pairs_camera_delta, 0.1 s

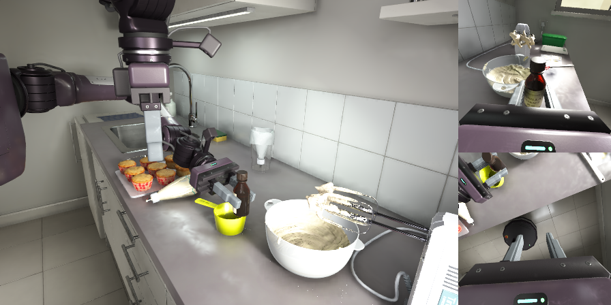R -112 -9 420, -2 94 33, 28 32 -90, 46. L 29 100 605, 66 48 -57, -73 22 -65, 35. Camera 410, 1 -94 -33

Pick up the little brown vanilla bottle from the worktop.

R: position x=+1 y=+0 z=+0 rotation rx=-0.4 ry=+22.3 rz=+7.9 | L: position x=-30 y=+13 z=-40 rotation rx=+0.0 ry=-1.2 rz=-0.4 grip=-10
